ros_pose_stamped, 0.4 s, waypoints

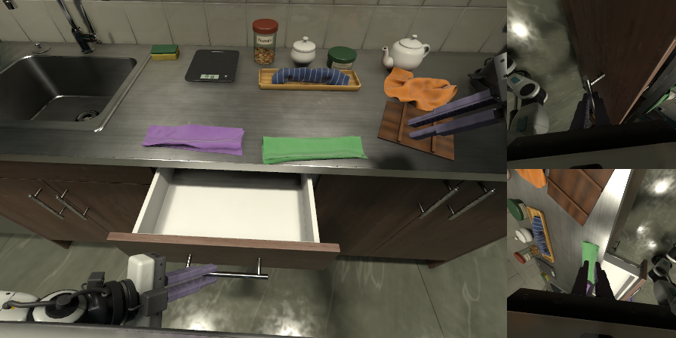R 488 -292 1050, 38 47 -79, -90 0 -44, 14. L 267 107 805, 42 -64 -65, 84 0 55, 12. Base. Head 3 52. Camera 145 4 1345, 61 3 -79, 5 -100 0
right_pose: {position: {x: 0.4880, y: -0.2915, z: 1.0497}, orientation: {x: -0.709, y: 0.628, z: 0.014, w: 0.321}}
right_gripper: {position: 0.0142}
left_pose: {position: {x: 0.2673, y: 0.1067, z: 0.8053}, orientation: {x: 0.706, y: 0.569, z: -0.039, w: 0.419}}
left_gripper: {position: 0.0117}
base: {forward: 0.0000, left: 0.0000, turn_left: 0.000}
head: {pan: 0.052, tilt: 0.909}

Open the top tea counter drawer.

right_pose: {position: {x: 0.4884, y: -0.2912, z: 1.0502}, orientation: {x: -0.709, y: 0.628, z: 0.014, w: 0.321}}
left_pose: {position: {x: 0.2633, y: 0.1065, z: 0.8033}, orientation: {x: 0.703, y: 0.572, z: -0.046, w: 0.419}}
left_gripper: {position: 0.0000}
base: {forward: 0.0005, left: 0.0000, turn_left: 0.000}
head: {pan: 0.051, tilt: 0.907}
